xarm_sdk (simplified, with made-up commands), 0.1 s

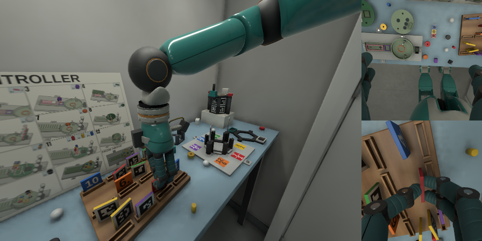R 375 -171 58, 0 1 -100, -100 8 1, 0, tips 0 -8 145, 12 8 146, -12 8 146. L 415 143 322, 0 0 -100, 0 -100 0, 126, tips 0 75 145, 12 -74 147, -12 -74 147. Base. Head -42 21. Camera 177 -62 287, 69 -63 -36, -67 -74 0
right.set_servo_cartesian([375.5, -171.2, 58.0, 179.7, 0.6, -94.7])
right.set_gripper_position(0)
right.move_thumb(0.0, -7.6, 144.6)
right.move_index(11.5, 8.3, 146.0)
right.move_middle(-11.5, 8.3, 146.0)
left.set_servo_cartesian([415.4, 142.6, 321.7, -180.0, 0.0, 0.0])
left.set_gripper_position(850)
left.move_thumb(0.0, 75.1, 145.4)
left.move_index(11.5, -74.0, 146.6)
left.move_middle(-11.5, -74.0, 146.6)
base.move(0.0, 0.0, 0.0)
head.move(-42.0, 21.0)

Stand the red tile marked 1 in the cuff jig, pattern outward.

right.set_servo_cartesian([375.4, -171.1, 58.0, 179.7, 0.6, -94.7])
right.move_thumb(0.0, 22.3, 124.4)
right.move_index(11.5, -16.3, 132.4)
right.move_middle(-11.5, -16.3, 132.4)
left.set_servo_cartesian([415.3, 142.6, 321.8, -180.0, 0.0, 0.0])
base.move(-0.2, -0.2, 0.0)
